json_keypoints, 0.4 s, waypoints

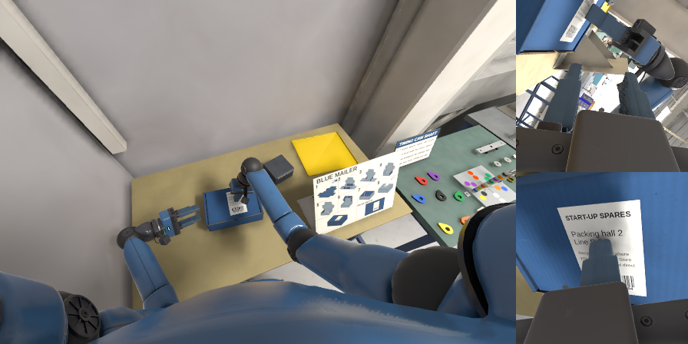R 509 47 959, -5 33 -94, 12 -93 -34, 0. L 422 200 1032, 41 -87 -26, 41 -8 91, 40. Base. Head -6 56. Camera 101 -6 1759, 56 -6 -83, -10 -99 0
{"right": {"points": [514.1, 7.1, 1072.1, 507.4, 56.3, 962.5, 509.9, 37.6, 955.7]}, "left": {"points": [372.8, 305.4, 1063.3, 434.2, 198.1, 1059.6, 409.7, 202.7, 1005.0]}, "base": [0.0, 0.0, 0.000], "head": [-0.105, 0.977]}

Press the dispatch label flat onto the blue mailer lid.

{"right": {"points": [486.2, 2.7, 1068.7, 480.2, 52.4, 959.2, 482.7, 33.7, 952.4]}, "left": {"points": [373.3, 305.3, 1063.8, 434.6, 197.9, 1060.1, 410.2, 202.6, 1005.5]}, "base": [0.2, -0.2, 0.000], "head": [-0.103, 0.977]}
